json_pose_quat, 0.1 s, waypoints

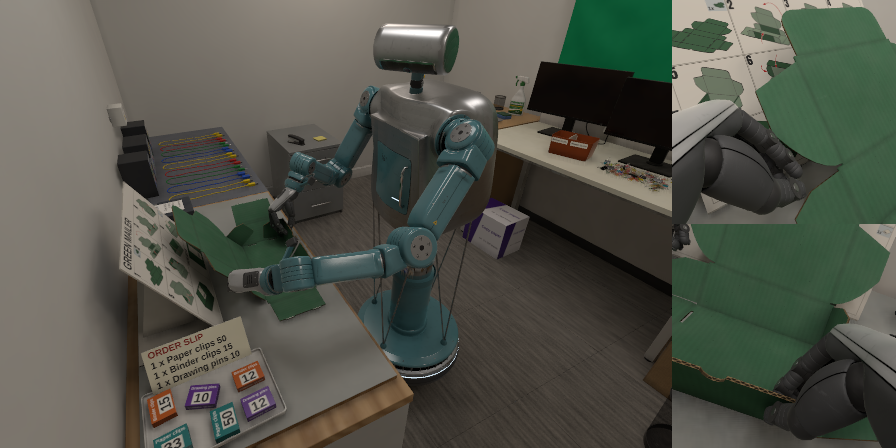R 490 -51 861, -4 40 -92, 99 -9 -8, 0, tips 14 39 124, 19 50 124, 4 54 124. L 668 181 886, -1 -64 -77, -97 20 -16, 0, tips 15 -39 124, 21 -55 126, 4 -51 126. Base. Camera 719 895 1493, -33 -78 -54, -92 40 -1
{"right": {"position": [0.490, -0.051, 0.861], "rotation": [0.166, -0.729, -0.653, -0.122], "gripper": 0.000, "thumb": [0.014, 0.039, 0.124], "index": [0.019, 0.050, 0.124], "middle": [0.004, 0.054, 0.124]}, "left": {"position": [0.668, 0.181, 0.886], "rotation": [0.212, 0.574, -0.744, 0.269], "gripper": 0.000, "thumb": [0.015, -0.039, 0.124], "index": [0.021, -0.055, 0.126], "middle": [0.004, -0.051, 0.126]}, "base": [0.000, 0.000, 0.000]}

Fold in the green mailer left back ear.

{"right": {"position": [0.489, -0.052, 0.854], "rotation": [0.166, -0.731, -0.652, -0.116], "thumb": [0.018, 0.067, 0.111], "index": [0.020, 0.035, 0.116], "middle": [0.005, 0.046, 0.121]}, "left": {"position": [0.686, 0.173, 0.861], "rotation": [0.218, 0.550, -0.754, 0.285], "thumb": [0.015, -0.043, 0.124], "index": [0.021, -0.052, 0.125]}}
